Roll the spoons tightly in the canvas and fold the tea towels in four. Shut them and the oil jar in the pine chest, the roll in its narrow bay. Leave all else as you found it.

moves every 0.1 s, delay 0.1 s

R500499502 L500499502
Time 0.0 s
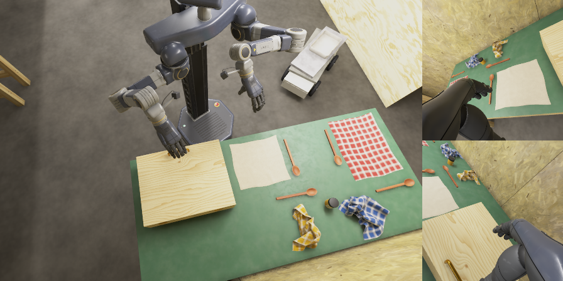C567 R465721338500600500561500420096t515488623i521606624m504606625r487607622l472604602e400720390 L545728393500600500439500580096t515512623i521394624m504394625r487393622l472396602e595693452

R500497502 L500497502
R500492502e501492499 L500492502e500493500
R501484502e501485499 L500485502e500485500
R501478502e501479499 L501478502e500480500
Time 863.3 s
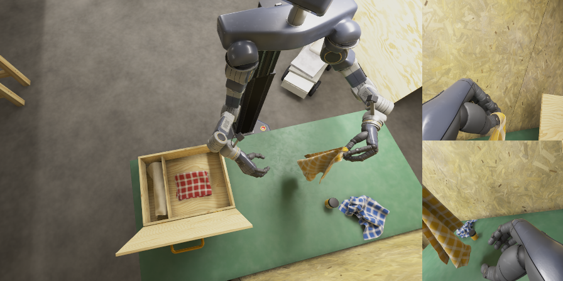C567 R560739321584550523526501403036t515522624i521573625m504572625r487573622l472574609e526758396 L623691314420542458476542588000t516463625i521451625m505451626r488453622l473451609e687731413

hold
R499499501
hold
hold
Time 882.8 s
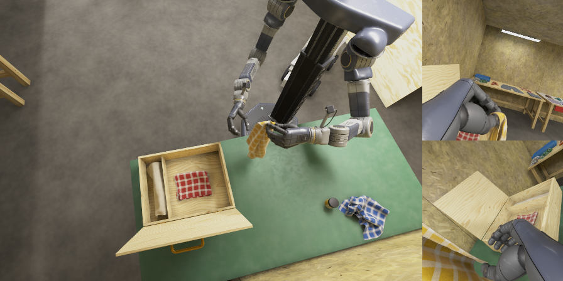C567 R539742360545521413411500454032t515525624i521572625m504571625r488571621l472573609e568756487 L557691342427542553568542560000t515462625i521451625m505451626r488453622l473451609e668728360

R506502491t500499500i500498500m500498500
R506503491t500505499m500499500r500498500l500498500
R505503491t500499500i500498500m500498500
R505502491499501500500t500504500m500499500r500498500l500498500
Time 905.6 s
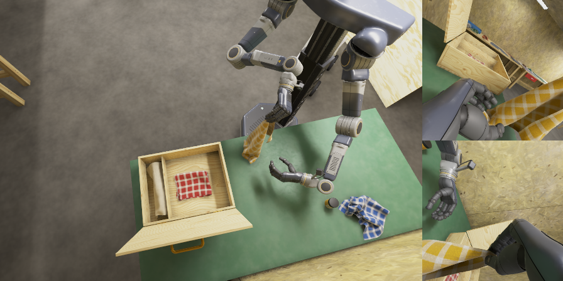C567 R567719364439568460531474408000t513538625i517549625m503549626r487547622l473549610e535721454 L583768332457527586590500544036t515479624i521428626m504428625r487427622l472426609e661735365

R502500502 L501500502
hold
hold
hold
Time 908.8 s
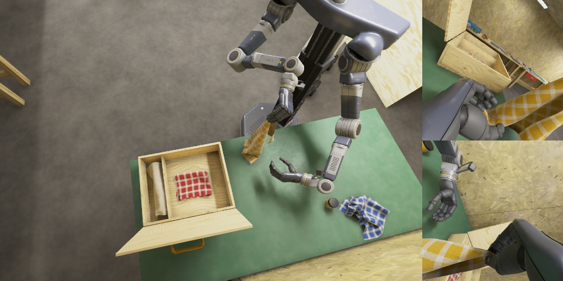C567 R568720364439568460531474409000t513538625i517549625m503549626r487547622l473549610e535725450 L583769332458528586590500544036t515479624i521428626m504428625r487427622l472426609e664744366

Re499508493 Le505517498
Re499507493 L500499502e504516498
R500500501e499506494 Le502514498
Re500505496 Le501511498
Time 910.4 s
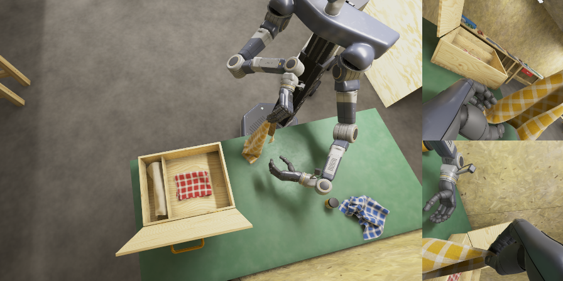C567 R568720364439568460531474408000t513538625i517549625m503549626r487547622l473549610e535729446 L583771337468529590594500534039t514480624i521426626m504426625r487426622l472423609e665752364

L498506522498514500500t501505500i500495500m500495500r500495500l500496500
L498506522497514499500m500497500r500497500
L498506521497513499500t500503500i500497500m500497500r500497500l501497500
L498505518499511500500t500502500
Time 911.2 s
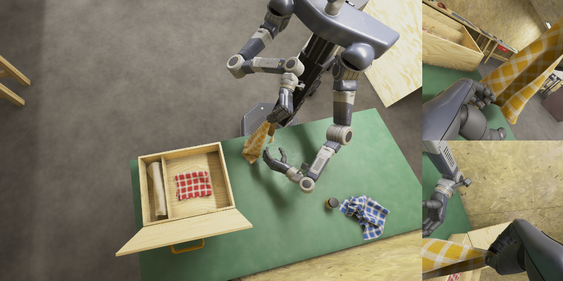C567 R568720364439568460531474408000t513538625i517549625m503549626r487547622l473549610e535729446 L583776351499533594600500501051t515486624i521420626m504420625r487420622l472417610e657750361

L498503513499508500500
L498502513
L499501512
L500500512e507504503
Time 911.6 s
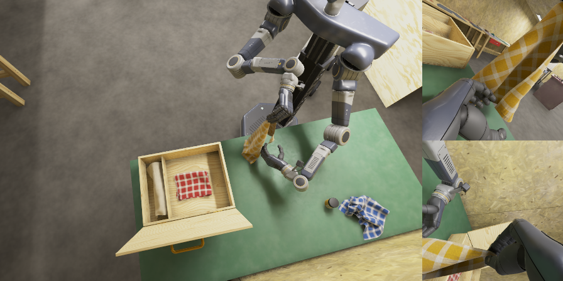C567 R568720364439568460531474408000t513538625i517549625m503549626r487547622l473549610e535729446 L582777356508534594600500492053t515487624i521419626m504419625r487419622l473416610e654750361

L500500512
L499500512
L500500511l500501500
L501500509
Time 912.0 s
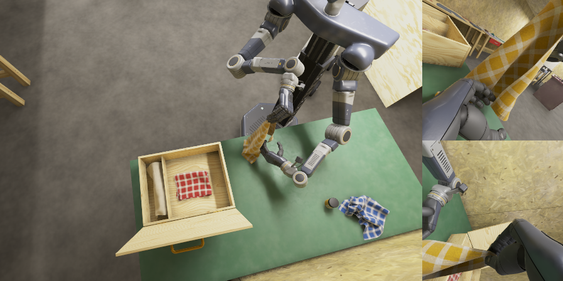C567 R568720364439568460531474408000t513538625i517549625m503549626r487547622l473549610e535729446 L582777360507534594600500492053t515487624i521419626m504419625r487419622l473416610e657753363

L503500508t500499500i500501500m500501500r500501500l500501500
L504499508
L503499508t500497500r500506500l500506500
L503499508t500492499i500504499m500502499r500506500
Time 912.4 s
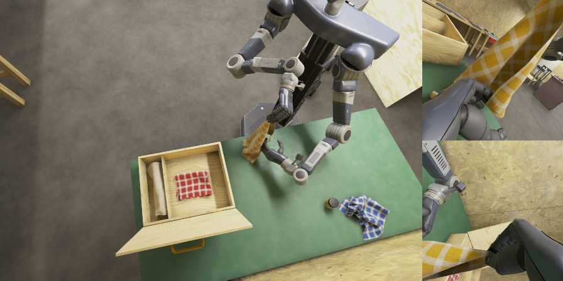C567 R568720364439568460531474408000t513538625i517549625m503549626r487547622l473549610e535729446 L583778363507534594600500492052t515487624i521420626m504420625r487419622l473417610e659755366

L503499507t500499500i500501500m500501500r500500499l500500499
Lr500497500
Ll500496500
Lt500502500
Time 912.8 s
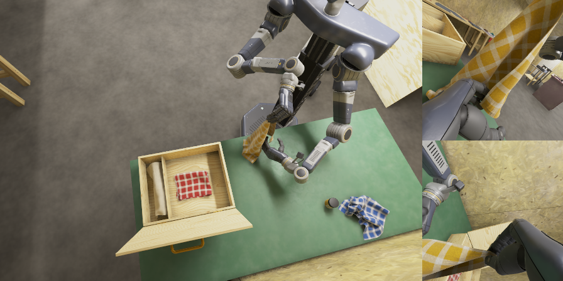C567 R568720364439568460531474408000t513538625i517549625m503549626r487547622l473549610e535729446 L584778365507534594600500492049t515485624i521421626m504420625r487421622l472418609e661756367

hold
hold
hold
hold
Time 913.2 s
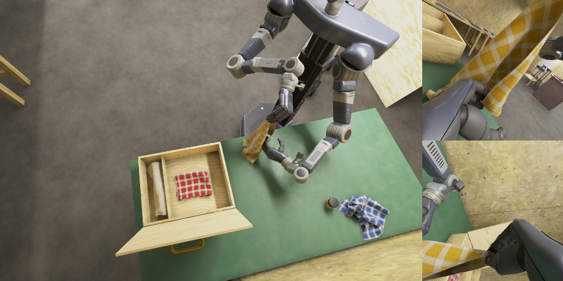C567 R568720364439568460531474408000t513538625i517549625m503549626r487547622l473549610e535729446 L584778365507534594600500492050t515486624i521421626m504421625r487420622l472418609e661756367

hold
hold
hold
hold
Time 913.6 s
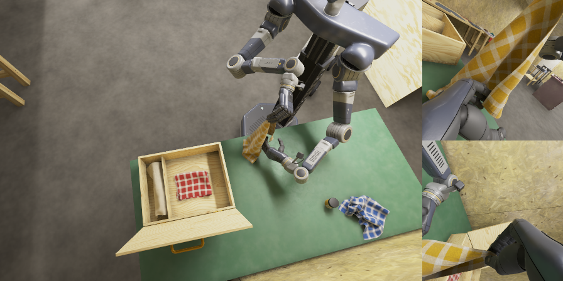C567 R568720364439568460531474408000t513538625i517549625m503549626r487547622l473549610e535729446 L584778365507534594600500492050t515486624i521421626m504421625r487420622l472418609e661756367

hold
hold
hold
hold
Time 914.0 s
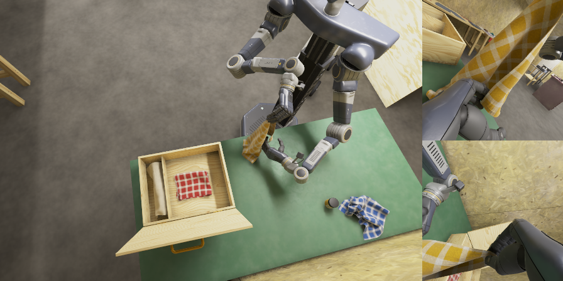C567 R568720364439568460531474408000t513538625i517549625m503549626r487547622l473549610e535729446 L584778365507534594600500492050t515486624i521421626m504421625r487420622l472418609e661756367

hold
hold
Lt500499500r500504500l500505500
L501499503t500494500i500503500m500501500r500506500l500507500
Lt500496500i500504500m500503500r500503500l500502500
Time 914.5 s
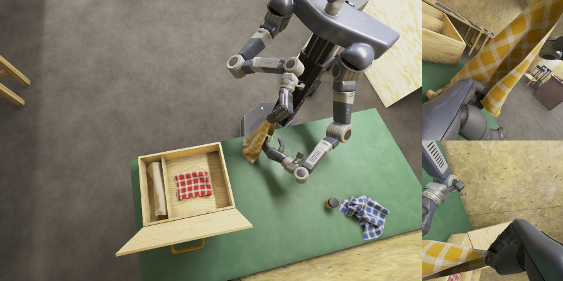C567 R568720364439568460531474408000t513538625i517549625m503549626r487547622l473549610e535729446 L584778365507534594600500492050t515485624i521421626m504421625r487422622l472421609e661756367

L501498503t500495500i500505500m500505500r500503500l500502500
Lm500505500
Lt500496500i500505500m500505500r500504500l500504500
Lt500499500i500502500m500501500r500506500l500506500
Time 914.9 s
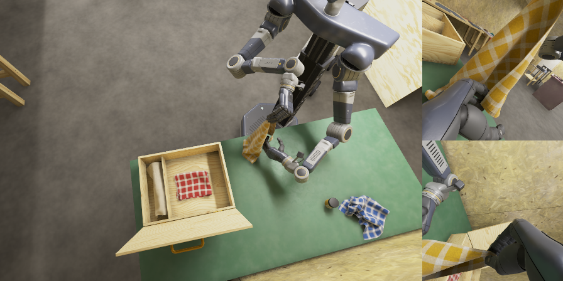C567 R568720364439568460531474408000t513538625i517549625m503549626r487547622l473549610e535729446 L584777366507534594600500492039t515480624i521426626m504426625r487426622l472424609e661757368

L501499502t501492499i500506499m500502500r500506500l500506500
Lt500498500i500501500m500502500r500501500l500501500
L500499501t500496499i500504499r500503500l500504500
L500499500t499499500i500501500m500503500r500500499l500501500
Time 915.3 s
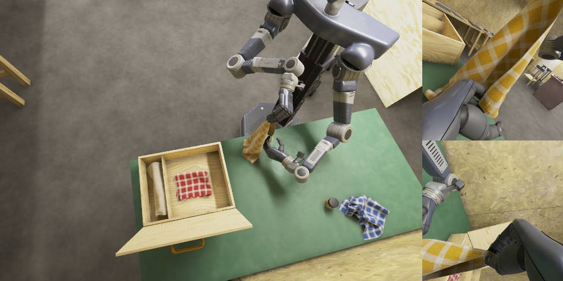C567 R568720364439568460531474408000t513538625i517549625m503549626r487547622l473549610e535729446 L584777366507534594600500492031t516475624i521431625m504428625r487432622l472429609e662757368

L500499499t500497500i500504500m500505500r500503500l500503500
L501499498
L501498498t500497500i500504500m500505500r500504500l500503500
L501498499t500501500i500501500m500501500r500504500l500504500
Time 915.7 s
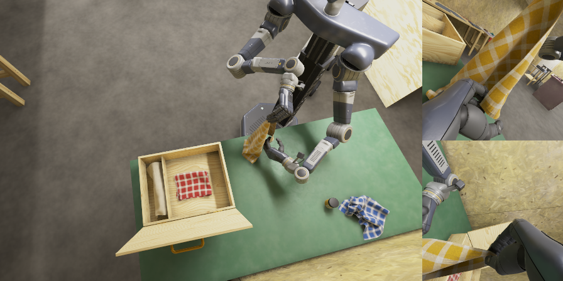C567 R568720364439568460531474408000t513538625i517549625m503549626r487547622l473549610e535729446 L584777365507534594600500492024t515472624i521434625m504433625r487434622l472432609e661756367

L501499499t500494499i500503499m500501499r500505500l500505500
L501499498t500499500i500502500m500503500r500501500l501502500
L500499498t500497500i500503500m500504500r500501500l501501500
L500499499t500498501
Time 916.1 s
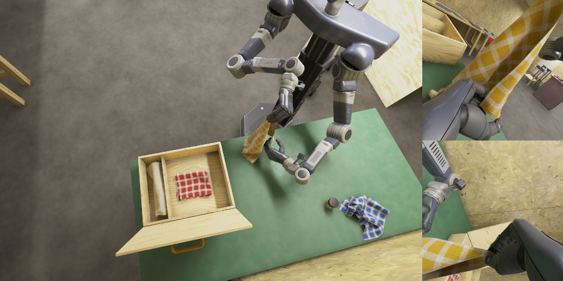C567 R568720364439568460531474408000t513538625i517549625m503549626r487547622l473549610e535729446 L585777363507534594600500492019t515469624i521437625m504435625r487438622l472436609e661755367

L501499500t500499500i500501500m500499500r500501500
Lt500492498i500504499m500502499r500505500l500505500
Lt500498500i500501500m500501500r500504500l500504500
L500500501t501491498i500504499m500503500r500504500l500504500
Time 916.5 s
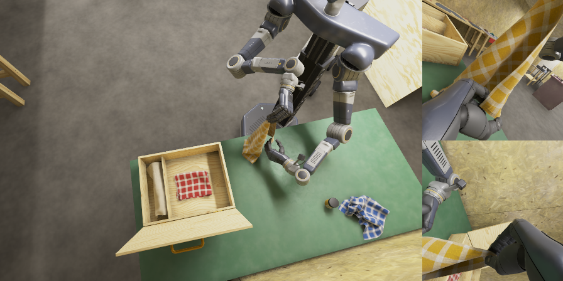C567 R568720364439568460531474408000t513538625i517549625m503549626r487547622l473549610e535729446 L585777363507534594600500492011t515465623i521440625m504438625r487441622l473439610e660755366

Lt501486495i500507498m500504499
Lt500499500i500501500m500501500
Lt499508503i500496502m500499501r500496500l500496500
Lt499511503
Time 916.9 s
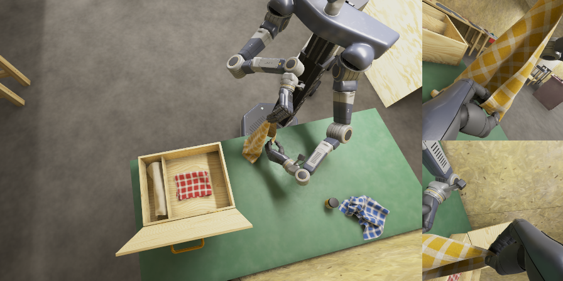C567 R568720364439568460531474408000t513538625i517549625m503549626r487547622l473549610e535729446 L585777362507534594600500492002t516459622i521443624m504441624r487443622l473441610e660755366

Lt499507502i500497501
Lt500502500
hold
hold
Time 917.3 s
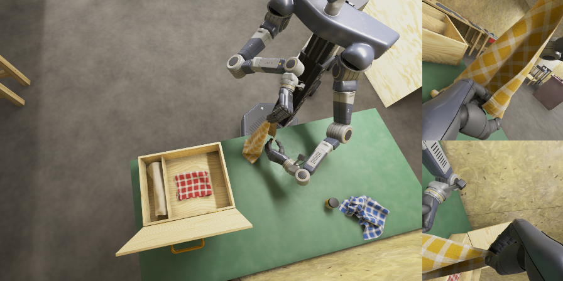C567 R568720364439568460531474408000t513538625i517549625m503549626r487547622l473549610e535729446 L585777363507534594600500492014t515468624i521439626m504440626r487439622l473437610e660755366

hold
hold
hold
hold
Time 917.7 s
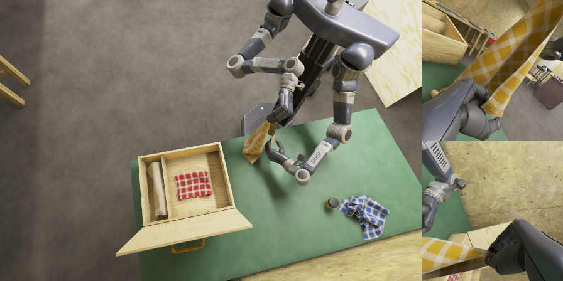C567 R568720364439568460531474408000t513538625i517549625m503549626r487547622l473549610e535729446 L585777363507534594600500492013t515467624i521439626m504440626r487439622l473437610e660755366

hold
hold
hold
hold
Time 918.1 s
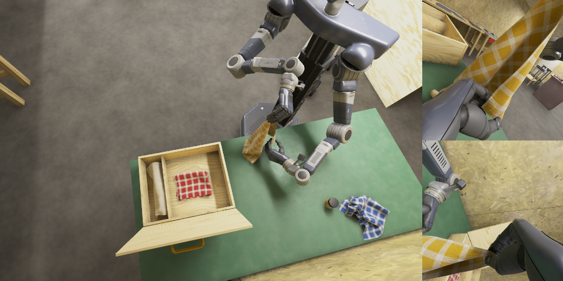C567 R568720364439568460531474408000t513538625i517549625m503549626r487547622l473549610e535729446 L585777363507534594600500492013t515467624i521439626m504440626r487439622l473437610e660755366

hold
hold
hold
L500498499m500499500r500499500l500499500
L499497497
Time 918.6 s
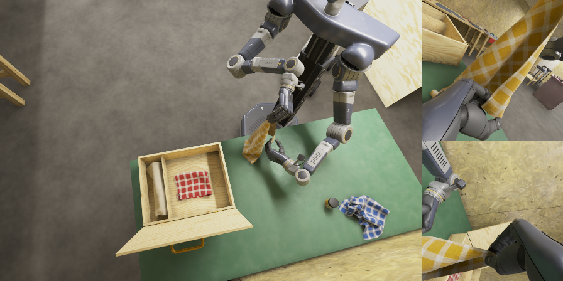C567 R568720364439568460531474408000t513538625i517549625m503549626r487547622l473549610e535729446 L585777362507534594600500492013t515467624i521439626m504440626r487439622l473437610e660755366

L498497496
L498497497l500501500
L499497496r500501500l500501500
L499497497
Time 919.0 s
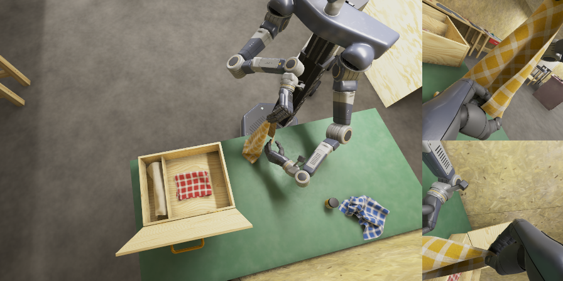C567 R568720364439568460531474408000t513538625i517549625m503549626r487547622l473549610e535729446 L584776360507534594600500492014t515467624i521439626m504439626r487438622l472437610e659754365

L499498499
hold
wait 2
Lt500496501i500506500m500506500r500505500l500506500
hold
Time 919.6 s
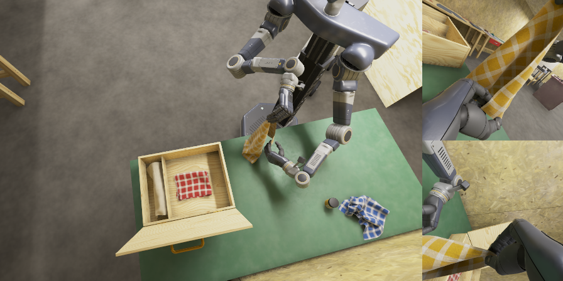C567 R568720364439568460531474408000t513538625i517549625m503549626r487547622l473549610e535729446 L584776359507534594600500492014t515467624i521439626m504439626r487439622l472437610e658753364

Lt500495500i500507500m500506500r500505500l500506500
Lt500493499i500507499m500506499r500506500l500506500
Lt500494499i500507499m500506499r500505500l500506500
Lt500495500i500506499m500505500r500506500l500506499
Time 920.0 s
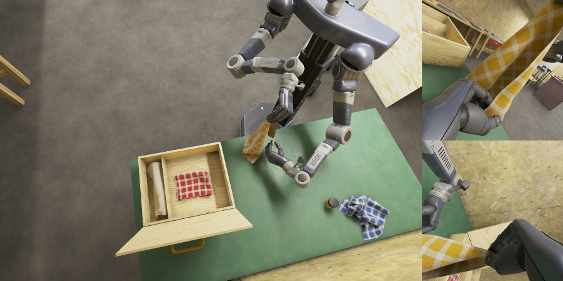C567 R568720364439568460531474408000t513538625i517549625m503549626r487547622l473549610e535729446 L584776359507534594600500492000t515461625i521447626m504447625r487446622l472445610e658753364

Lt500494500i500506498m500505500r500506500l501505499
Lt500493499m500505500
Lt501492497m500502498
Lt501484494i499509497m501504497
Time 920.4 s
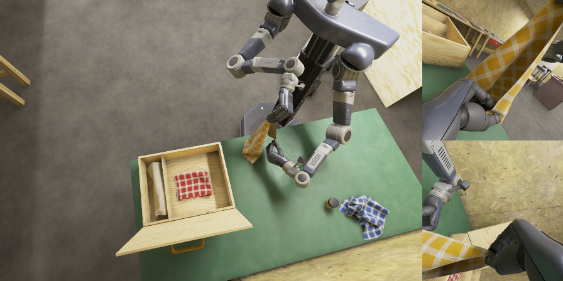C567 R568720364439568460531474408000t513538625i517549625m503549626r487547622l473549610e535729446 L584776359507534594600500492000t515461626i522449626m504450627r487452622l473451609e658753364

Lt502476490i498514495m501506496
Lt503475489i498515494m501507496
hold
L500499501
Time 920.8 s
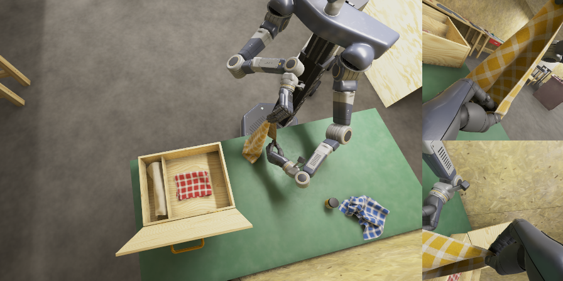C567 R568720364439568460531474408000t513538625i517549625m503549626r487547622l473549610e535729446 L584776359507534594600500492000t515459625i523450626m504450626r487453622l473451609e658753364

R498498503500502498500 L499495498498498500500t502477490i494511495m500507497
R494496504500504496500 L496489494495497500500
R490494504500507494500 L494482489491496501500
R486492504501510491500 L491476485489494501500e506487490
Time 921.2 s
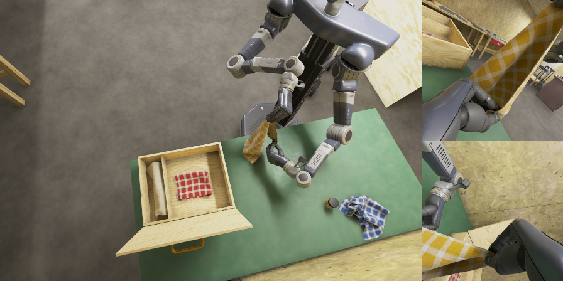C567 R567719364440571463526473407000t513538625i517549625m503549626r487547622l473549610e536729445 L582773357505539592600500495000t514458624i524451625m504450625r487453622l473451609e659751362

R484491505501512490500 L490474483488493501500
R483491505501512490500 L490473483487493501500
R483491506502512490500 L490473483487493501500
R483491506502512490500 L489473483487492501500
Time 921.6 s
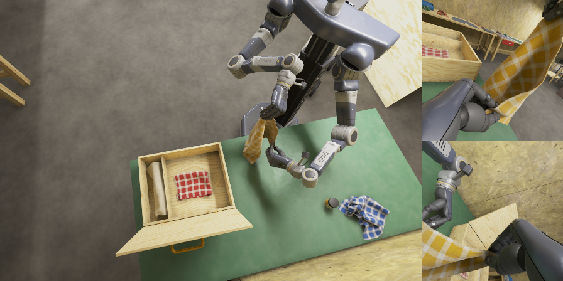C567 R560716366446580474505473404000t513538625i517550625m503549626r487547622l473549610e536726443 L578762348495555583600501505000t514457624i524450626m504450626r487453622l473451609e662745358

R484491505501512490500 L489474483487492501500
R484492505501512490500 L489474484488493501500
R484492505501512491500 L489474485488493501500e500482489
R484492505501512491500 L488473486487493501500
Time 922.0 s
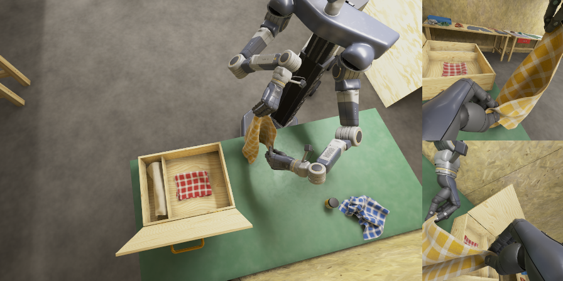C567 R554713368454588484487475404000t514538625i517550625m503549626r487547622l473549610e537724442 L573753341487568572599504515000t514457624i524450626m504450626r487453622l473451609e662741355

R485493505500511491500 L488473487487493500500
R486494505498510491500 L486473488488494498500
R486495506496511491500 L484473489488494498500i495514494
R486496505495511492500 L483473491488494498500
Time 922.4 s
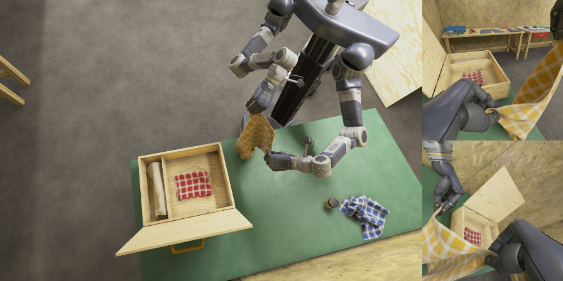C567 R547711370467594491465478409000t514538625i517550625m503549626r487547622l473549610e537722441 L566741333481582554597507524000t514457624i524450626m504450626r487453622l473451609e660730349

R487496505496510492500 L483472492488494498500e491473489
R487496505496510492500e497499502 L484472491488494497500
R488496505496510492500e497498502 L484473491488493497500
R488496505496510492500 L483473492488493498500
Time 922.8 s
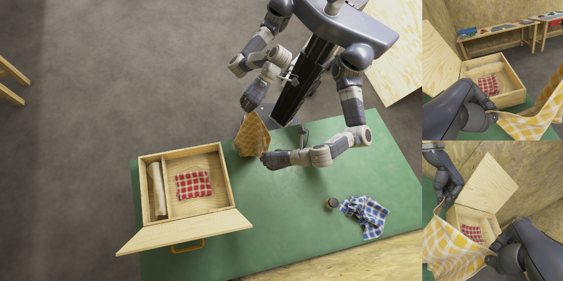C567 R542710371476596489451478416000t514538625i517550625m503549626r487547622l473549610e536722442 L560731328480590539595508530000t511456624i517448626m503450625r487453622l473451609e658721346

R487497505496510491500 L483473492488494498500
R487497505496511491500 L483473491488494498500
R487497505496511492500 L483473492487494497500
R488496505496510492500 L483474492487494497500
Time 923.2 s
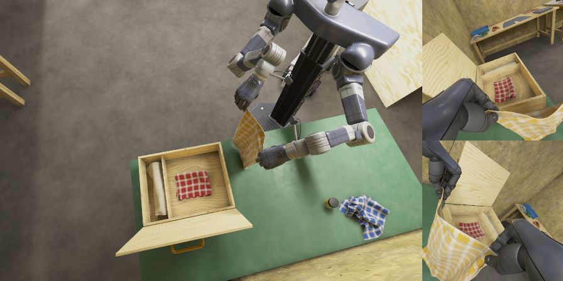C567 R537708372487598487435481426000t514538625i517550625m503548626r487547622l473549610e536723442 L552720323480596521592511538000t512456624i518448626m503451625r487453622l473451609e652710344

R490497505497508493500 L486478494490495498500
R493498504498506495500 L490483496493496499500
R496498503498504497500 L495490498495497499500
L499496500
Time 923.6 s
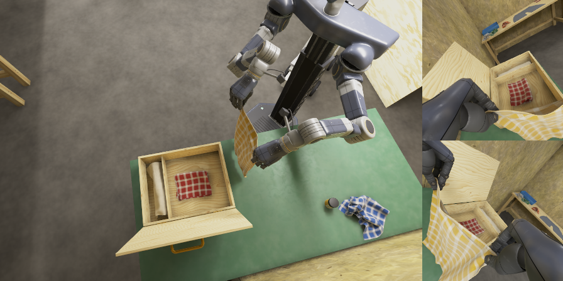C567 R532707373496598483424486436000t514538625i517551625m503548626r487547622l473549610e536723442 L546710318483598504589513543000t512456624i518448626m503451625r487453622l473451609e645699344

hold
hold
hold
hold
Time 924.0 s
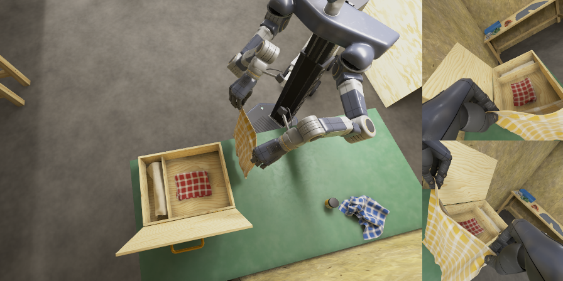C567 R532707373496598482424486437000t514538625i517551625m503548626r487547622l473549610e536723442 L546710318483599503589514544000t512456624i518448626m503451625r487453622l473451609e645699344

L500499502
hold
hold
hold
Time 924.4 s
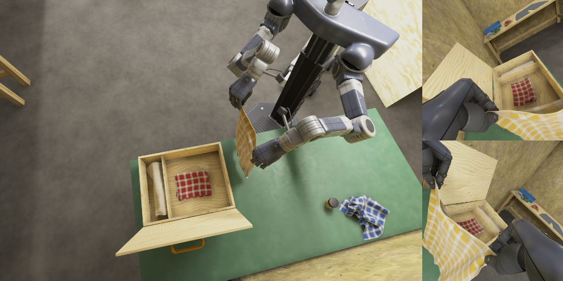C567 R532707373496598482424486437000t514538625i517551625m503548626r487547622l473549610e536723442 L546710318483599503589514544000t512456624i518448626m503451625r487453622l473451609e645699344

hold
hold
hold
hold
